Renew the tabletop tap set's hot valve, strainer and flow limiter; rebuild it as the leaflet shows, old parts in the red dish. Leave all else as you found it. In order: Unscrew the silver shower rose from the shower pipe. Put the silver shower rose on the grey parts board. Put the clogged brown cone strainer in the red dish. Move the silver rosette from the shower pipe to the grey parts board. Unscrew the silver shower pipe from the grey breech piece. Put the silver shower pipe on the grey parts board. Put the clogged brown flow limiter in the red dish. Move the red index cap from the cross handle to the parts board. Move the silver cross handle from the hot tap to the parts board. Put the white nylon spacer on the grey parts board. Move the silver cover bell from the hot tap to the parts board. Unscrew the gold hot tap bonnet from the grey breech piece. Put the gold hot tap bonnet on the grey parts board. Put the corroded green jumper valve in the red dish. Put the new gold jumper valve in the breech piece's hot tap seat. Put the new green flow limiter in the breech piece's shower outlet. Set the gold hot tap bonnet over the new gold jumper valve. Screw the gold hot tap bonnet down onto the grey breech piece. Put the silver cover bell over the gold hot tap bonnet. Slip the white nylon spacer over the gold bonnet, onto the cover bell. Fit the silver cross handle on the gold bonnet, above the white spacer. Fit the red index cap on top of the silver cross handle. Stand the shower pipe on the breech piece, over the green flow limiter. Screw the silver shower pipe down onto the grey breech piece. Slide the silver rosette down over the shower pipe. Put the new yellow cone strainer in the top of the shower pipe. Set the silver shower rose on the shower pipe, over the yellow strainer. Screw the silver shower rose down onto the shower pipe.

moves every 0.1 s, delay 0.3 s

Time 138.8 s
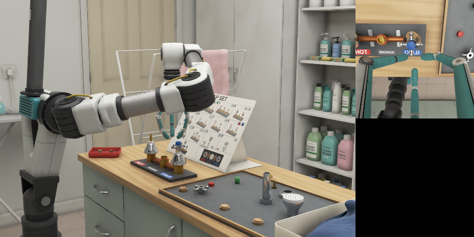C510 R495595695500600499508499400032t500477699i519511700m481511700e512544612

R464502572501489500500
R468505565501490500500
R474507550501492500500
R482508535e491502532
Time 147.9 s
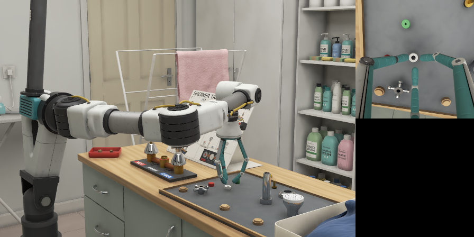C510 R542623653500600500530500404037t500474700i521512700m479513700e500562575

R453452557
R447468564
R444482568e518483550
R443492569e517484555
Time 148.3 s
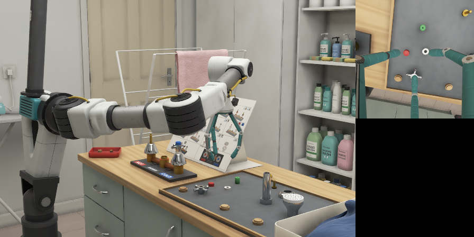C510 R536606661500600501530501404070t500459700i536520699m464520699e504555581

R443496569e514484556
R442499569
R442499569
R442499569
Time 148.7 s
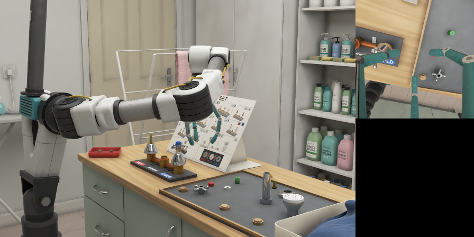C510 R518598684500600500530500404071t500458699i536521699m464521699e510549597

R443499570
R443499570
R443499569e492488575
R445499566
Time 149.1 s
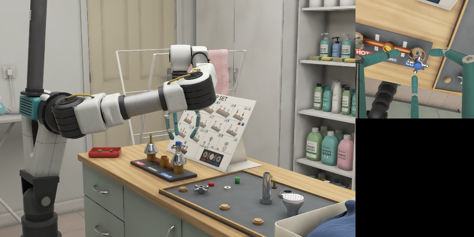C510 R501598706500600500530500404071t500458699i536521699m464521699e513545618

R448499561
R457499551
R468500538
R480499524
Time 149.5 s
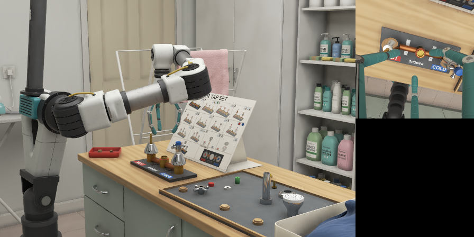C510 R486598725500600499530499404071t500458699i536521699m464521699e512541642

R489499512
hold
hold
R498499500
